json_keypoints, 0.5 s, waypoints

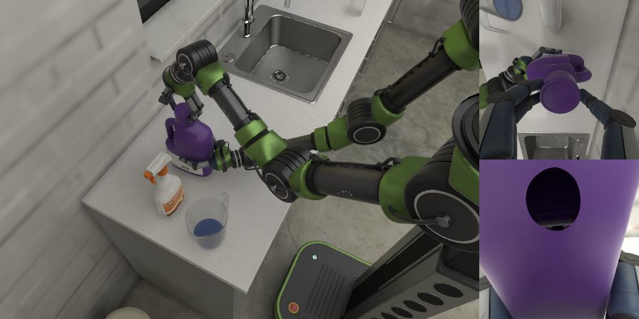R 699 16 1008, 100 7 -5, 7 -100 1, 84, tips 0 -52 144, 12 50 146, -12 50 147. L 702 17 1188, -1 0 -100, 100 -7 -1, 49, tips 0 36 145, 12 -31 147, -12 -30 146. Camera 253 552 1952, 25 -50 -83, -88 -47 2
{"right": {"points": [579.1, 7.9, 1013.8, 695.2, 67.9, 1007.9, 702.2, -36.2, 1008.4], "thumb": [0.0, -51.6, 144.4], "index": [11.5, 49.9, 146.3], "middle": [-11.5, 49.9, 146.5]}, "left": {"points": [702.7, 17.5, 1307.6, 736.0, 15.1, 1187.3, 667.3, 19.8, 1187.9], "thumb": [0.0, 35.5, 144.8], "index": [11.5, -31.1, 146.5], "middle": [-11.5, -29.8, 146.3]}}

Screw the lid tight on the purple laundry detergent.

{"right": {"points": [578.9, 5.9, 1015.5, 694.3, 61.1, 1010.3, 702.3, -27.9, 1010.5], "thumb": [0.0, -22.6, 141.4], "index": [11.5, 26.0, 144.4], "middle": [-11.5, 26.0, 144.7]}, "left": {"points": [700.5, 17.6, 1309.6, 726.5, 15.1, 1189.4, 672.4, 20.2, 1189.9], "thumb": [0.0, 12.0, 138.4], "index": [11.5, -11.2, 141.5], "middle": [-11.5, -11.2, 141.1]}}
